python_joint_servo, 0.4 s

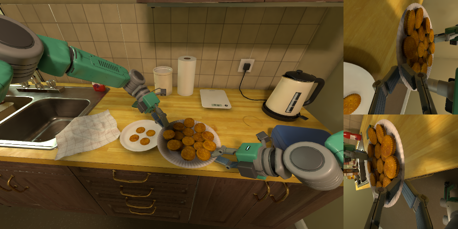R joints 125 29 34 136 -10 26 31, 420 -75 110, 41 68 -61, -33 -51 -79, 4. L joints 110 21 37 73 5 -69 -28, 531 118 112, -41 -68 -61, -32 -52 80, 4. Torso joints 382. Base. Camera 130 13 489, 77 15 -62, 19 -98 0
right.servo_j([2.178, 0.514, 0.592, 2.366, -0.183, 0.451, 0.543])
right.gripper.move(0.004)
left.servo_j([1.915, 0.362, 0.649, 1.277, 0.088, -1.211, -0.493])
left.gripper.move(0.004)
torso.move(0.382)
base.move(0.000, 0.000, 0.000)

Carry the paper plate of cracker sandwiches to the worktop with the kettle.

right.servo_j([2.182, 0.509, 0.590, 2.368, -0.183, 0.453, 0.538])
right.gripper.move(0.000)
left.servo_j([1.917, 0.361, 0.647, 1.276, 0.087, -1.215, -0.488])
left.gripper.move(0.000)
base.move(0.043, -0.053, 0.070)
